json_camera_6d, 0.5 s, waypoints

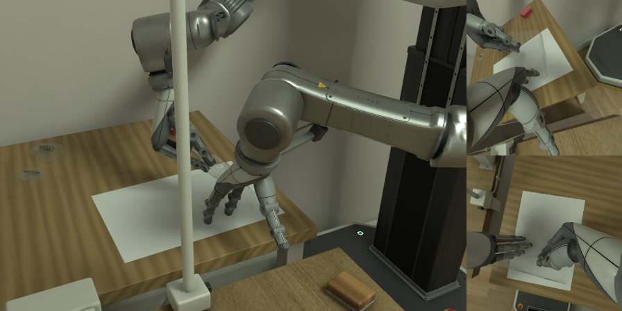R -51 11 921, 74 64 21, -67 72 18, 0, tips 17 44 136, 20 57 136, 7 48 68, -11 47 60. L 37 125 827, 18 95 27, 57 12 -82, 104, tips 6 32 123, 28 -143 117, 5 -166 110, -16 -144 117. Camera 539, 1 -87 -49
{"right": {"position": [-0.051, 0.011, 0.921], "rotation": [0.036, 0.273, -0.961, -0.671, 0.720, 0.180], "gripper": 0.000, "thumb": [0.017, 0.044, 0.136], "index": [0.020, 0.057, 0.136], "middle": [0.007, 0.048, 0.068], "ring": [-0.011, 0.047, 0.060]}, "left": {"position": [0.037, 0.125, 0.827], "rotation": [0.806, -0.295, 0.513, 0.565, 0.123, -0.816], "gripper": 0.104, "thumb": [0.006, 0.032, 0.123], "index": [0.028, -0.143, 0.117], "middle": [0.005, -0.166, 0.110], "ring": [-0.016, -0.144, 0.117]}}

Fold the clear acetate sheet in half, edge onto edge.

{"right": {"position": [-0.059, 0.038, 0.933], "rotation": [0.036, 0.270, -0.962, -0.679, 0.713, 0.175], "gripper": 0.000, "thumb": [0.019, 0.059, 0.130], "index": [0.020, 0.041, 0.130], "middle": [0.007, 0.048, 0.068], "ring": [-0.011, 0.046, 0.061]}, "left": {"position": [0.065, 0.115, 0.797], "rotation": [0.713, -0.348, 0.608, 0.667, 0.073, -0.741], "gripper": 0.104, "thumb": [0.006, 0.031, 0.123], "index": [0.028, -0.143, 0.118], "middle": [0.005, -0.165, 0.110], "ring": [-0.016, -0.144, 0.117]}}
